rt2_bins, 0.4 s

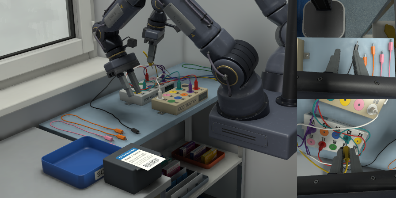R 520 25 166, 18 7 -98, -38 93 0, 13. L 405 261 131, -50 -1 -87, 7 100 -5, 25. Base. Camera -616 1417 707, 59 -72 -36, -78 -63 -3

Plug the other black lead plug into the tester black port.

0 141 160 104 148 77 139 254 117 150 99 137 186 139 196 128 128 128
